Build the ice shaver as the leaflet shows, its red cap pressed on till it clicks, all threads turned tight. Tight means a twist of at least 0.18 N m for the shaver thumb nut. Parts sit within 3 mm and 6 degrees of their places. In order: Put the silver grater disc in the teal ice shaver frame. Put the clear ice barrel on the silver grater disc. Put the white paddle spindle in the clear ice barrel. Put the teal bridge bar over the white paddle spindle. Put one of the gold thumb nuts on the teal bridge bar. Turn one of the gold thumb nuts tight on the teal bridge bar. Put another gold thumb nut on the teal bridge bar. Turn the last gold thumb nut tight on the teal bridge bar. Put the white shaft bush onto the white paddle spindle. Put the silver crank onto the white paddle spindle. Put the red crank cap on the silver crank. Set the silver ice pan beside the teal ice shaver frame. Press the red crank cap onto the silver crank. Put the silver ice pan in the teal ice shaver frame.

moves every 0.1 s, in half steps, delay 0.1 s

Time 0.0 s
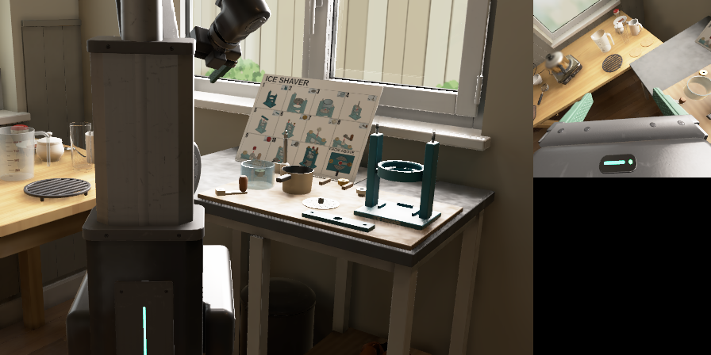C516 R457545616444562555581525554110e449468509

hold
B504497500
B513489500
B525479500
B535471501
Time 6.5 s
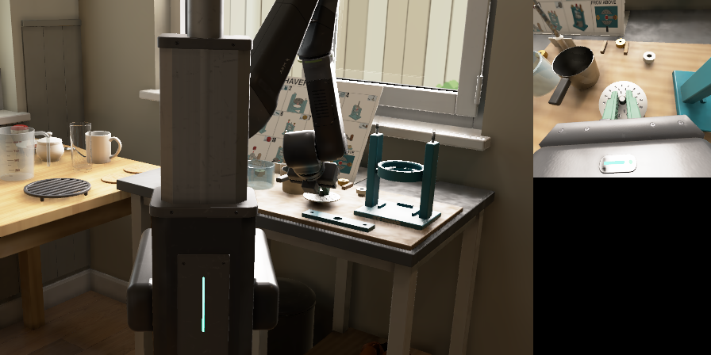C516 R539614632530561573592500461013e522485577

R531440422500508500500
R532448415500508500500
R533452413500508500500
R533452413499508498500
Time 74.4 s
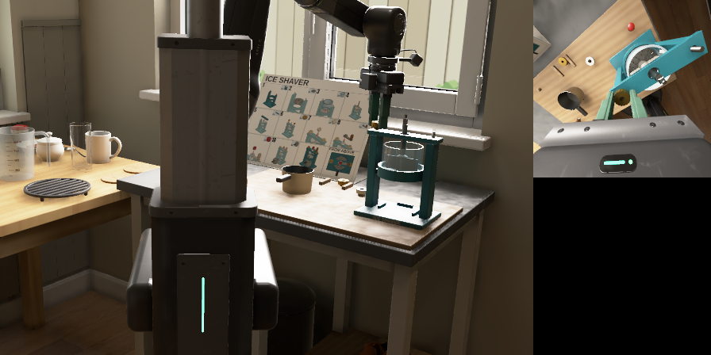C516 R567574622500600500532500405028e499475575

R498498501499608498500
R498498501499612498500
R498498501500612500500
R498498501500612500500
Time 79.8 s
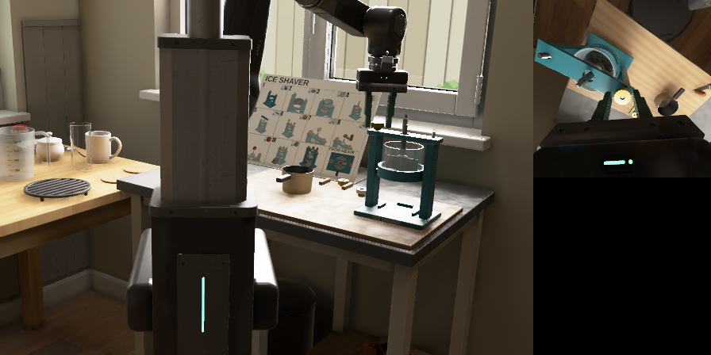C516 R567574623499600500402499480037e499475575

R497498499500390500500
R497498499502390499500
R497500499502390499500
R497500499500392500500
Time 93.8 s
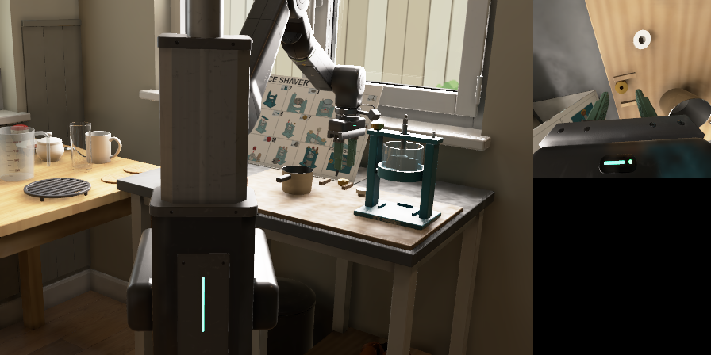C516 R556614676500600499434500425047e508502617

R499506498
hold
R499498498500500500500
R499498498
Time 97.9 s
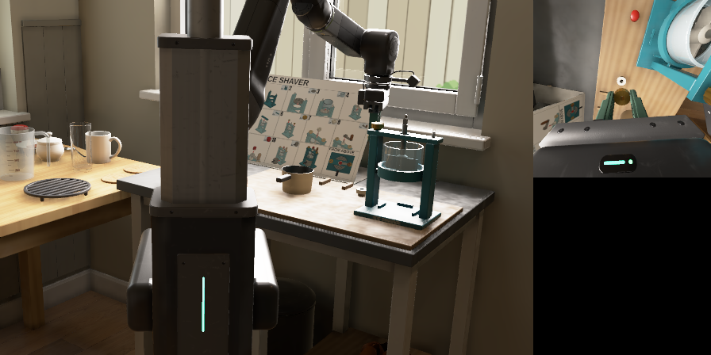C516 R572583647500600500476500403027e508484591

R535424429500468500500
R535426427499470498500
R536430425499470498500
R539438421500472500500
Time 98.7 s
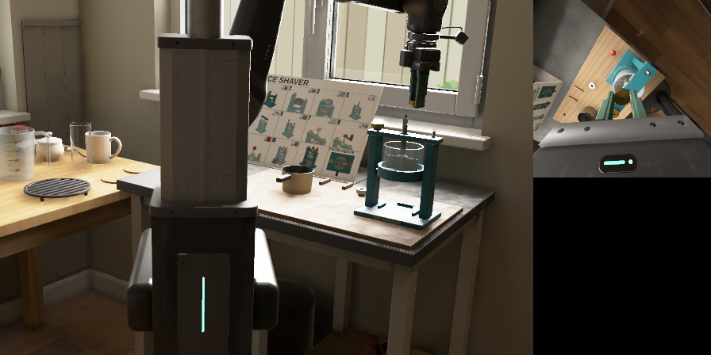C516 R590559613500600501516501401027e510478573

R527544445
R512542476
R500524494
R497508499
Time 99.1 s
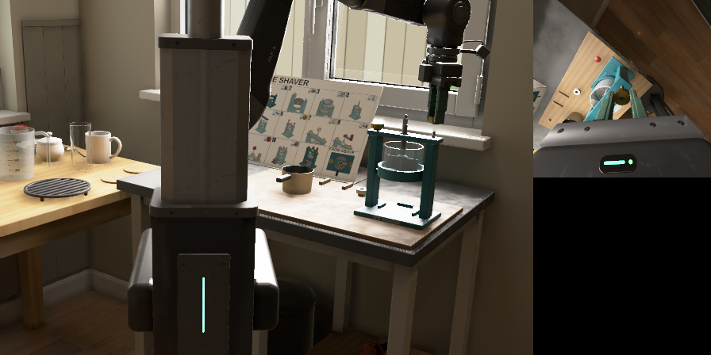C516 R595568603499600500516500401027e513479572

hold
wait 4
R498498501
hold
hold
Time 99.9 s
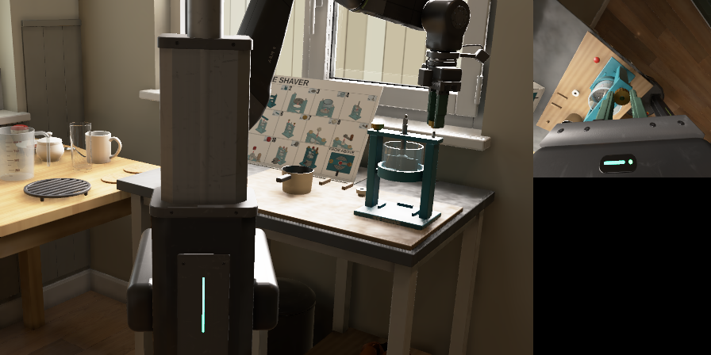C516 R595568603500600500516500401027e513479572

hold
R497500499
R496502502501498497500
R496506502
R498508501
R498510501
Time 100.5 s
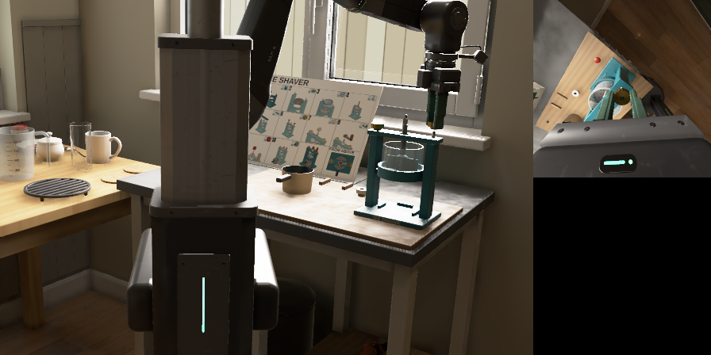C516 R595570603501600500517500401027e513479572

R497510499
R497510499
R498512501
R498512501
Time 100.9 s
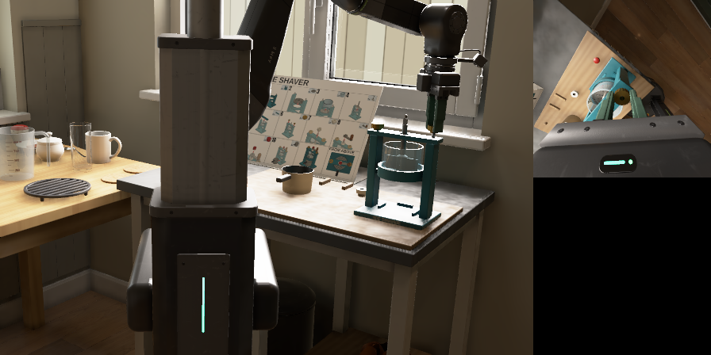C516 R595572603501600500517500401027e514479573

R498508501
hold
hold
R498504501502516499500
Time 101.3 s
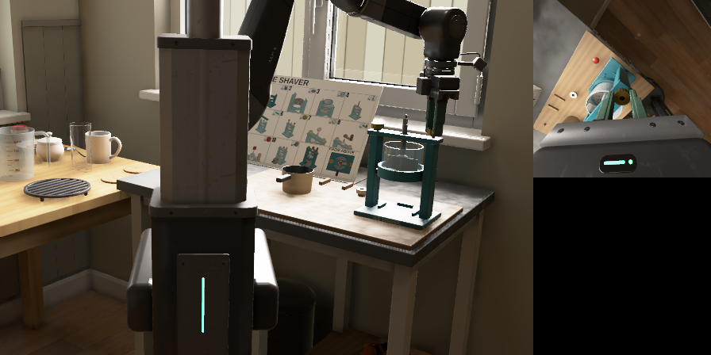C516 R595573603501600500517500401027e514479573

R498504501500552500500
R498502501500582500500
R498502501500594500500
R498502501500596500500
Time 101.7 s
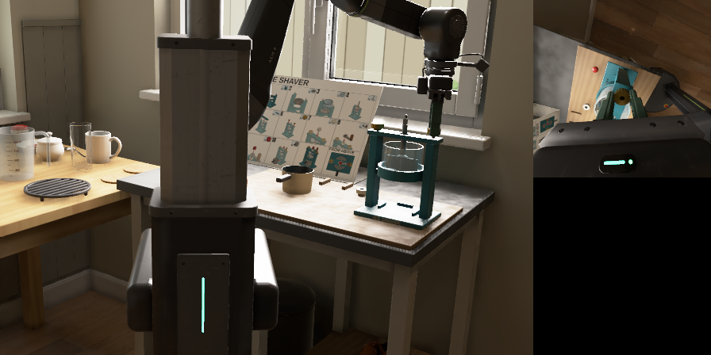C516 R595573603501600500475500403027e514479573

R498502501500596500500
R498502501500596500500
R498502501500596500500
R498502501500596500500
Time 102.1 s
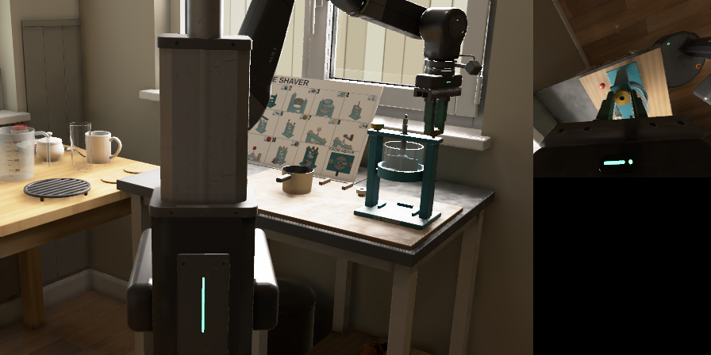C516 R595573603500600500414500450027e514479573

R498502501500596500500
R498504501500596500500
R498504501500596500500
R498504501500596500500
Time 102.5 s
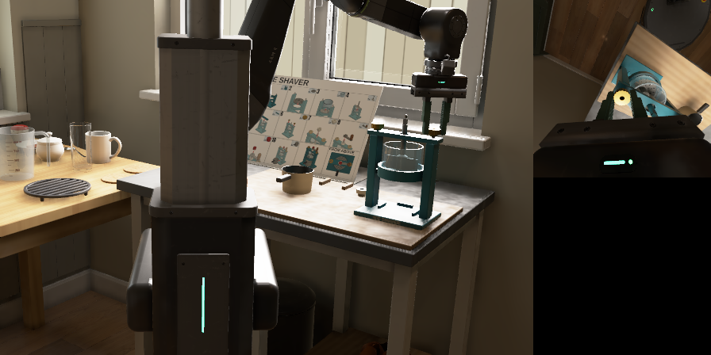C516 R595573603500600500402500517027e514479573

R498506501500596500500
R498504501500596500500
R498504501498596501500
R498504501498596501500
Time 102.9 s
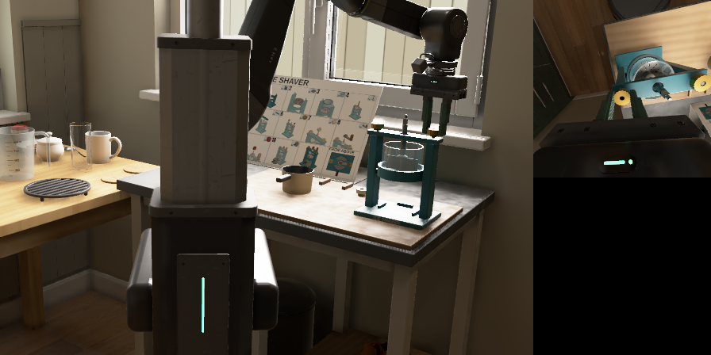C516 R595573603500600500436500577027e515480573

R498504501500596500500
R498504501500596500500
R498502501500596500500
R498502501499596498500
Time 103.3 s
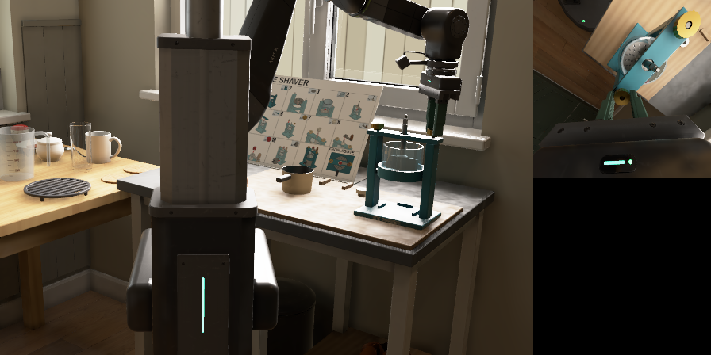C516 R595573603499600500501500600027e515480573

R496502502499596498500
R496502502500596500500
R496502502500596500500
R498502501500596500500
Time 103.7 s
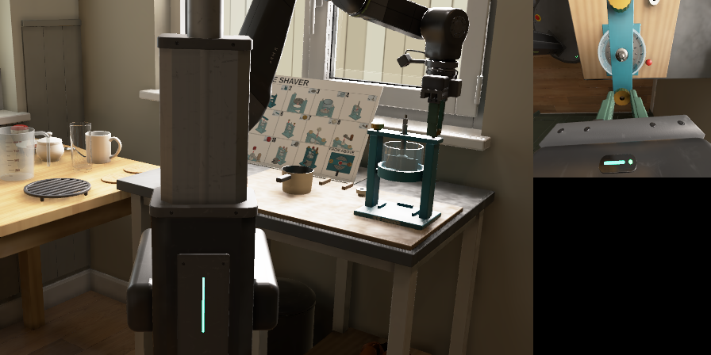C516 R595573603499600500559500581027e515480573

R498502501500596500500
R498500501500596500500
R498500501500596500500
R498500501500596500500
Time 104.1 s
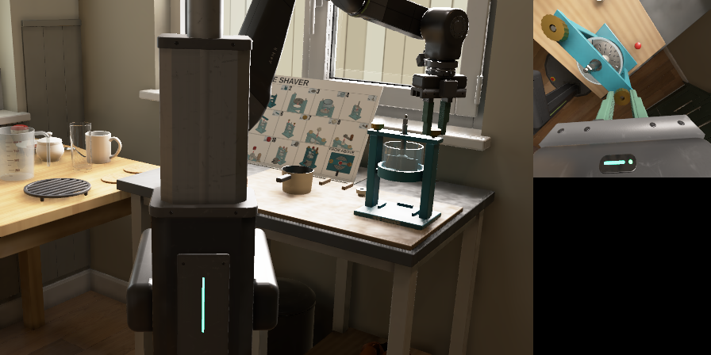C516 R595573603500600501599500515027e514479573

R498500501500596500500
R498500501500598500500
R498500501500596500500
R498500501500586500500
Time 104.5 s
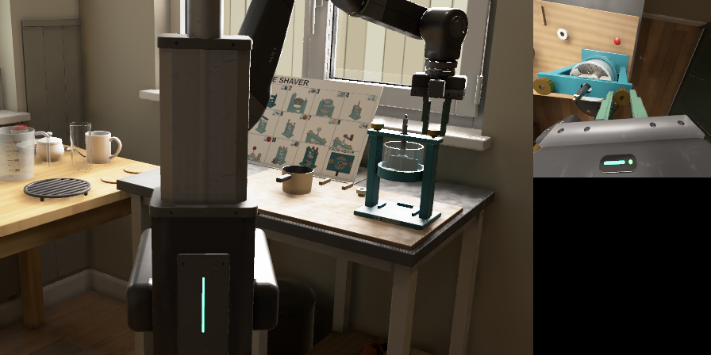C516 R595573603500600501585500447027e514479572

R498500501500552500500
hold
hold
R498500501500500500510
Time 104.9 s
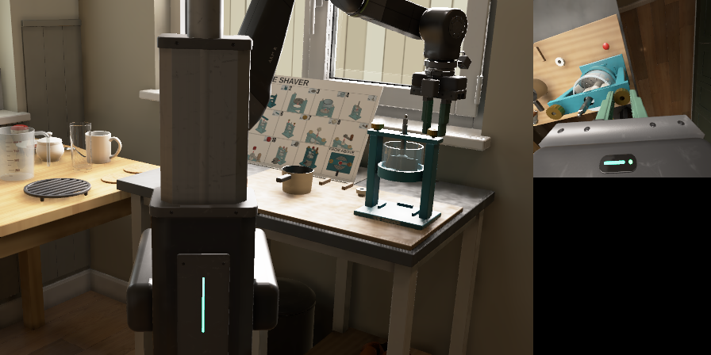C516 R595573603501600501571500429027e514479572

hold
hold
hold
R498498501500492500500
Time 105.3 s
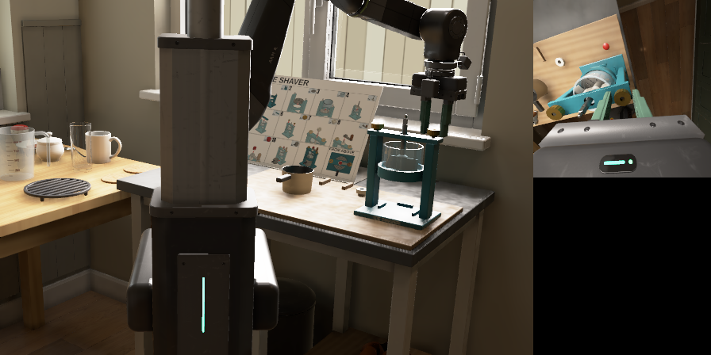C516 R595574603500600501570500429037e514479573

R498498501500454500500
R497498499500414500500
R497498499500394500500
R497498499500388500500
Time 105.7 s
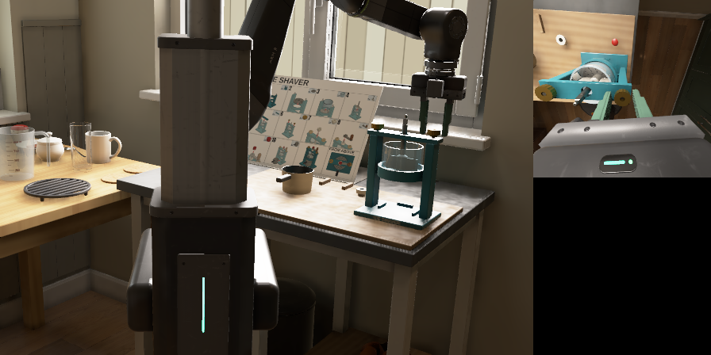C516 R595573603500600501594500465037e514479573

R497500499500388500500
R497500499500388500500
R497498499500388500500
R497498499500388500500
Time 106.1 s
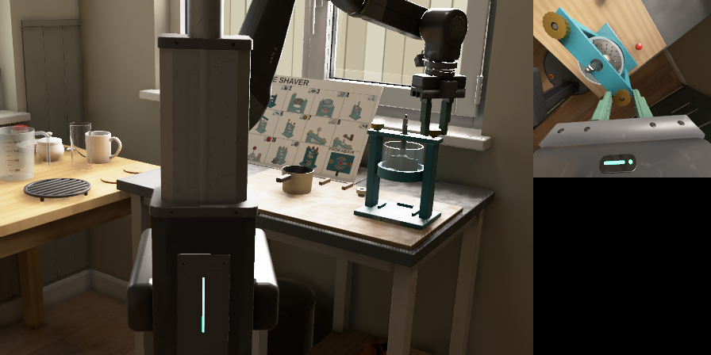C516 R595573603500600500584500554037e514479573

R497498499500388500500
R497500499500390500500
R500500500500390500500
R500498500500388500500
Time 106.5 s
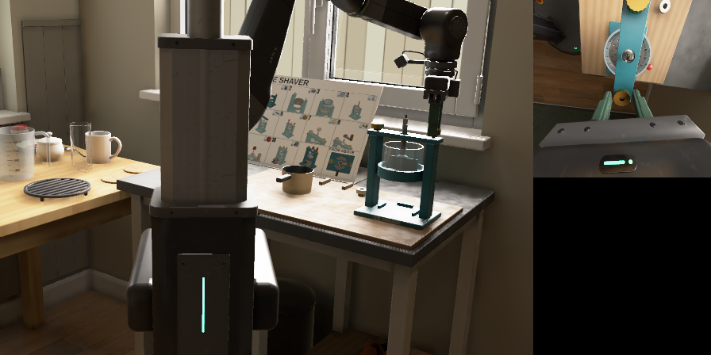C516 R595574603500600500517500599037e514480573

R497498499500388500500
R497498499500388500500
R497500499500388500500
R497500499500388500500
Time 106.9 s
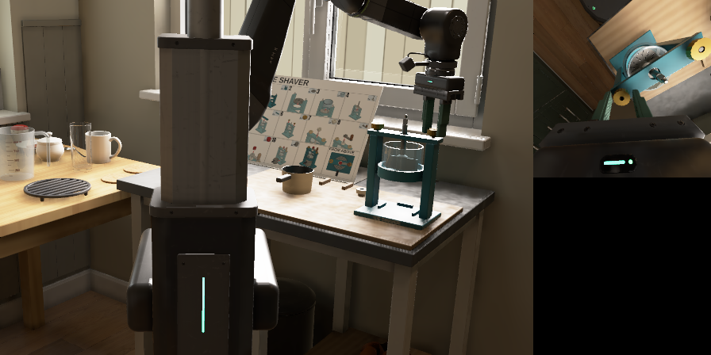C516 R595573603500600500438500579037e514480573

R497498499500390500500
R498498501500390500500
R498498501500388500500
R499498498500388500500
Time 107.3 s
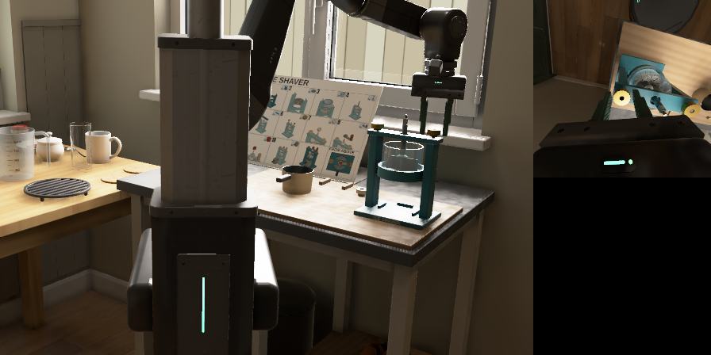C516 R595573603500600500400500508037e514480573

R499498498500388500500
R497500499500388500500
R498500501500388500500
R498498501502390499500
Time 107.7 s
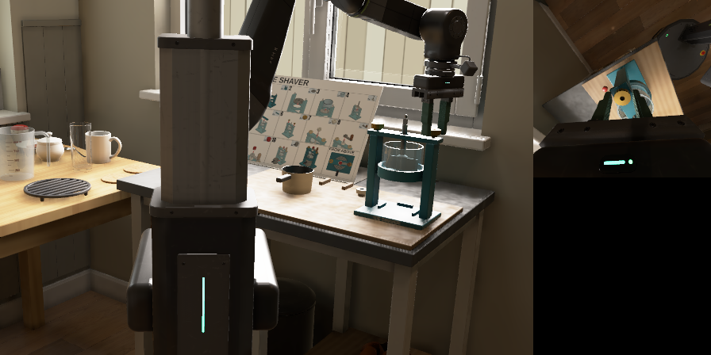C516 R595574603500600499427500432037e514480573

R497498499502390499500
R497498499500388500500
R498498501500388500500
R498500501500396500463
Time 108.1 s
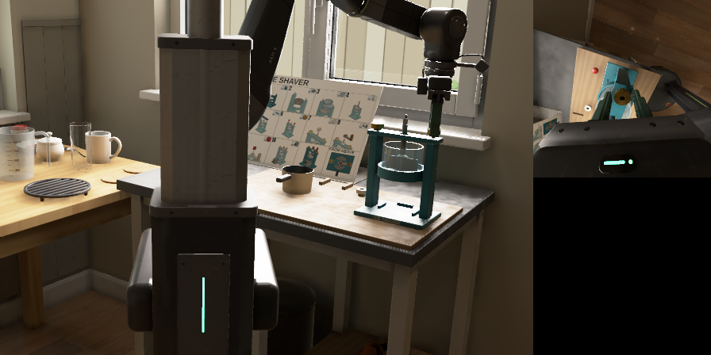C516 R595573603500600500501500400037e514479573

R497500499502434499500
hold
hold
hold
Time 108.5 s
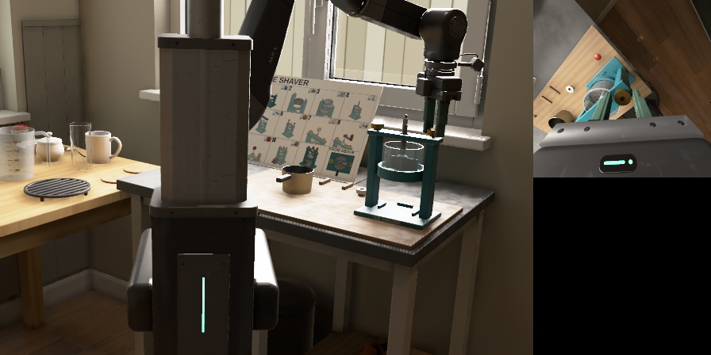C516 R595574603500600501529501404028e514479573

R498498501
R498498501500500500500
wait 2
R498498501500546500500
R498498501500592500500
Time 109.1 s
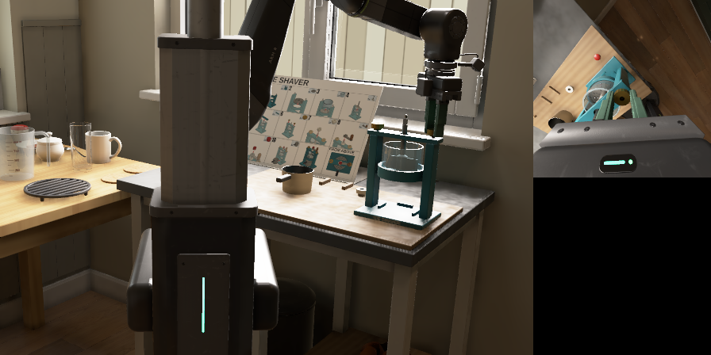C516 R595574603500600500517500401027e514479573

R498498501500610500500
R498498501500612500500
R498498501500612500500
R498498501498612501500
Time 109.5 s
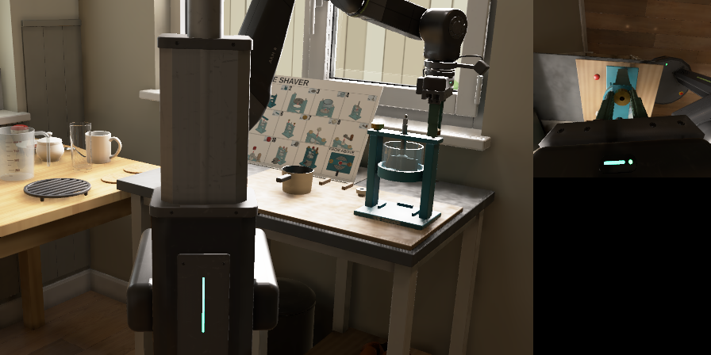C516 R595574603501600500448501415027e514479573

R498498501498612501500
R498498501500612500500
R498498501500610500500
R498498501500610500500
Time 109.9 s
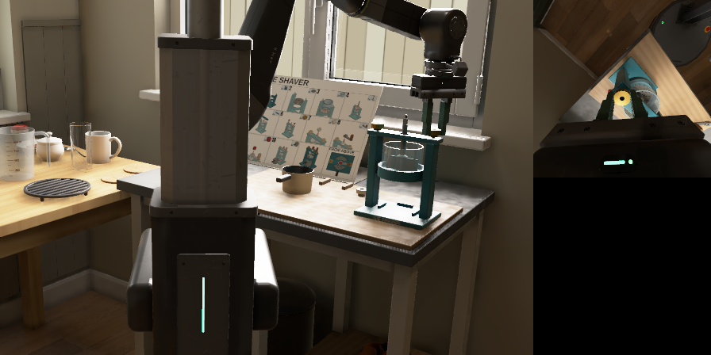C516 R595574603500600500400500491027e514479573

R498498501500612500500
R498498501500612500500
R498498501500612500500
R498498501500612500500
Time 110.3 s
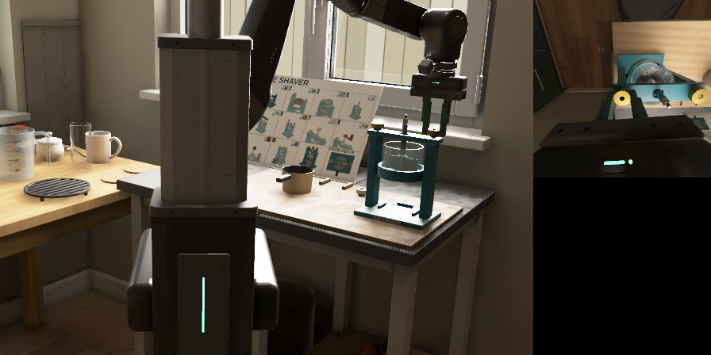C516 R595574603500600500426500567027e514480573

R498498501500612500500
R498498501500612500500
R498498501500612500500
R498496501500612500500
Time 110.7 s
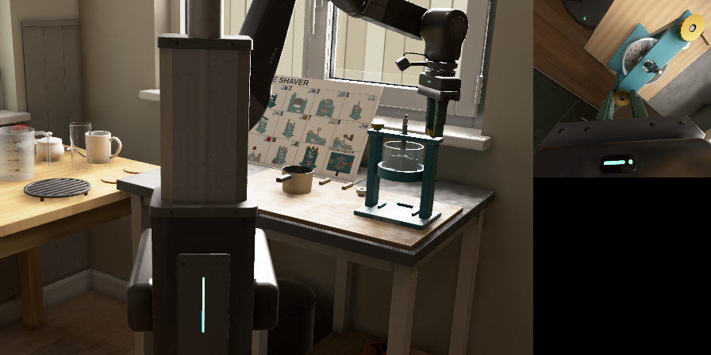C516 R595574603500600500490500599027e515480573

R498496501500612500500
R498496501500612500500
R498496501500612500500
R498496501500612500500
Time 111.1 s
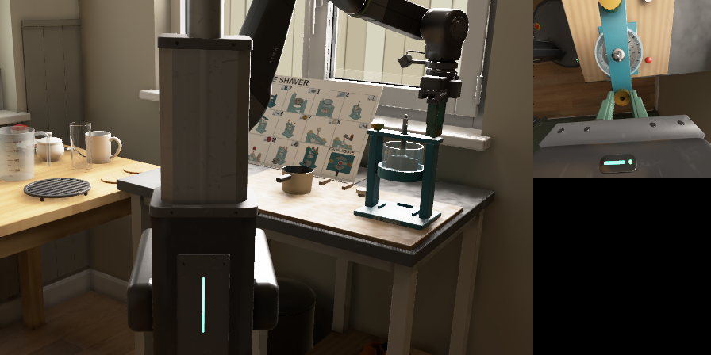C516 R595574603500600501574500568027e515480573

R498496501500610500500
R498496501500610500500
R498496501498612501500
R498496501498612501500
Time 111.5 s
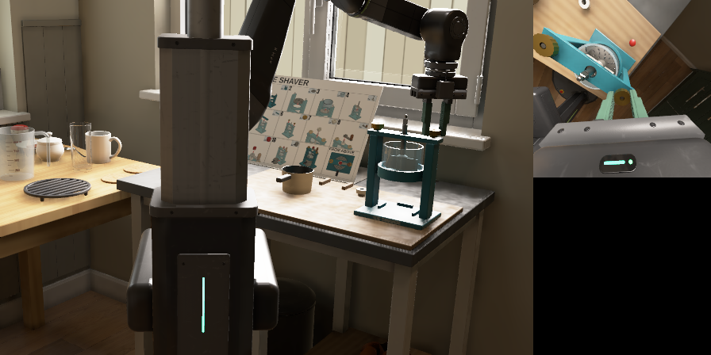C516 R595574603500600501600500502027e514479573

R498496501500612500500
R498496501500604500510
R498496501500566500500
hold
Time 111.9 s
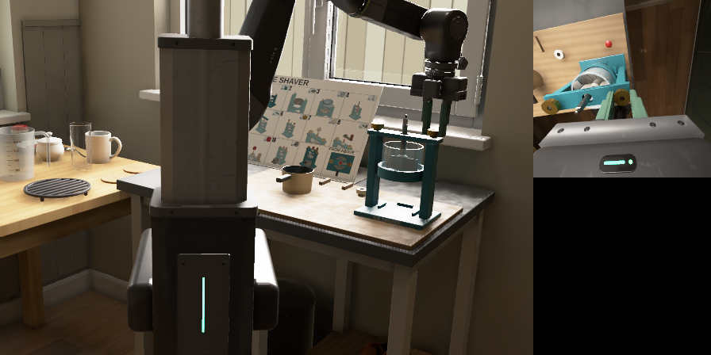C516 R595574603500600500571500430027e514479573

R498496501502504499500
hold
R497498499500500500500
hold
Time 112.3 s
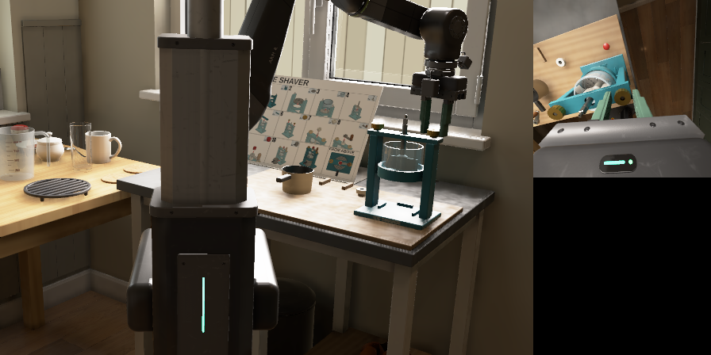C516 R595573603500600501570501429037e514479573

hold
R497500499
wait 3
R498498501500454500500
R498498501500408500500
R497500499500390500500
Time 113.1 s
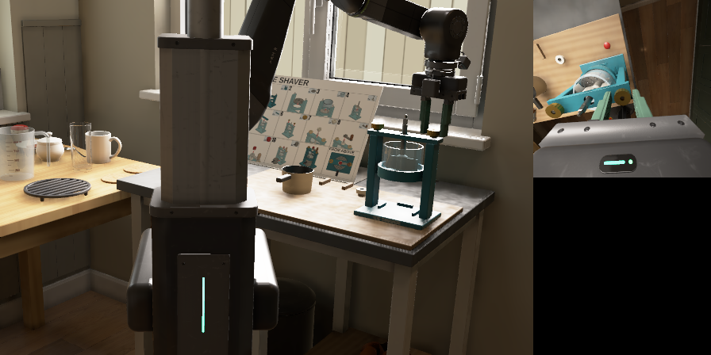C516 R595573603500600501584501446037e514479573

R497500499500388500500
R497498499500388500500
R497498499502388499500
R497498499502388499500
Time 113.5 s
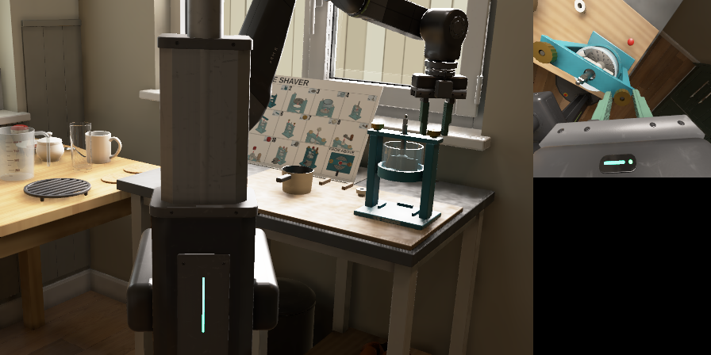C516 R595573603500600500597500526037e514479573

R499498498500388500500
R500498500500388500500
R498500501500388500500
R497500499500388500500
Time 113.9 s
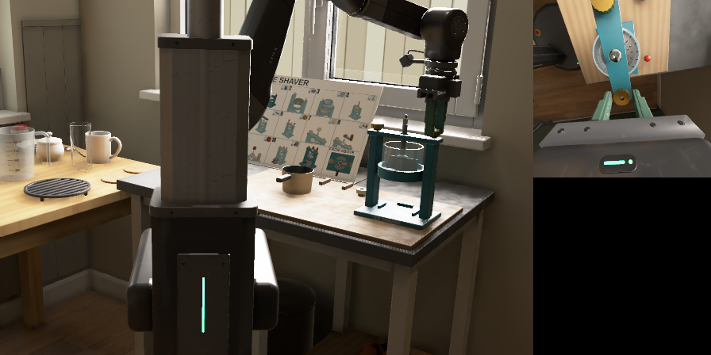C516 R595573603500600500546500589037e515480573

R497498499500388500500
R497498499500390500500
R497498499500390500500
R497498499500388500500
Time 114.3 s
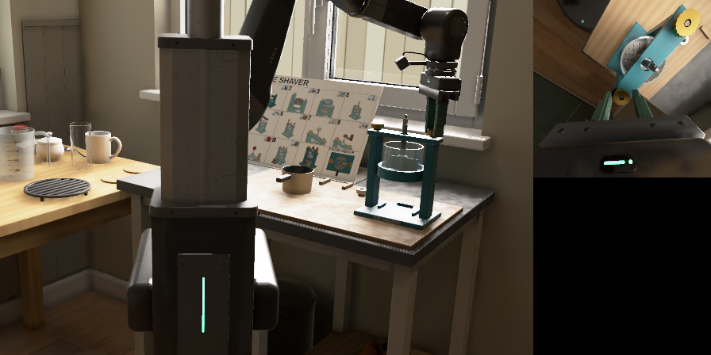C516 R595573603500600500466500594037e514480573

R497498499500388500500
R498500501500388500500
R498500501500388500500
R499498498500388500500
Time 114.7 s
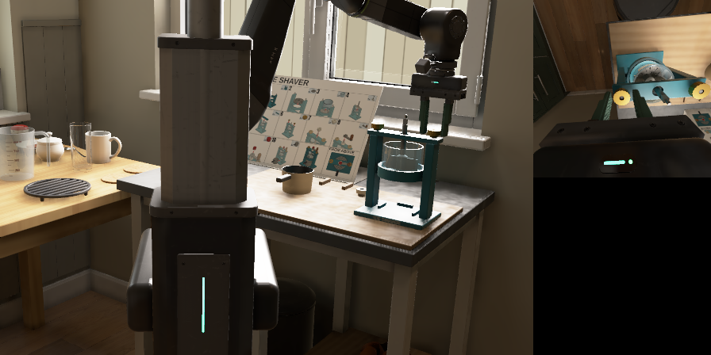C516 R595574603500600499407500538037e514480573

R499498498500388500500
R497498499500388500500
R498498501500388500500
R498498501502388499500
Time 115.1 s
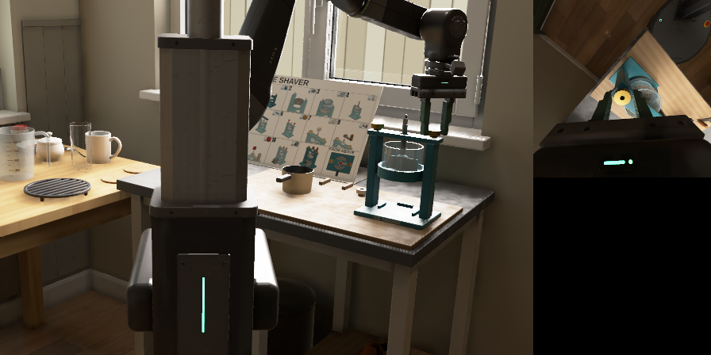C516 R595573603500600499406500467037e514480573

R497500499502388499500
R497500499500390500500
R498498501500390500500
R500498500500388500500
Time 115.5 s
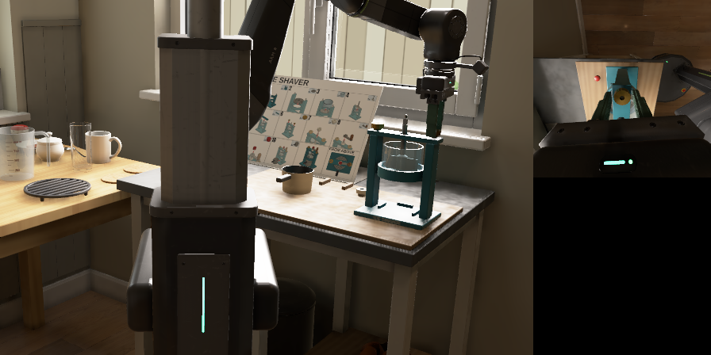C516 R595574603500600500470500405037e514479573

R499498498502396499463
R497498499500434500500
R497498499500476500500
hold
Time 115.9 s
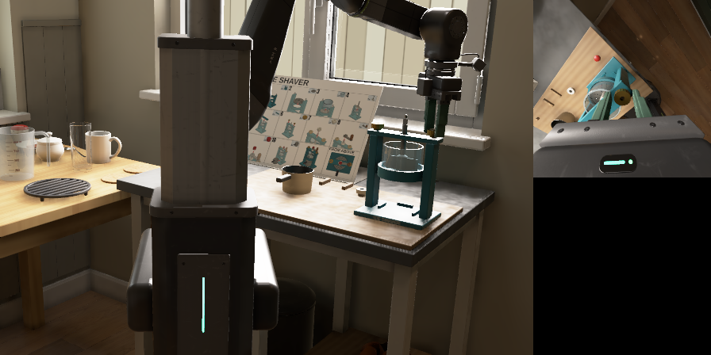C516 R595573603500600500529500404037e514479573

hold
hold
hold
hold
R498500501500546500500
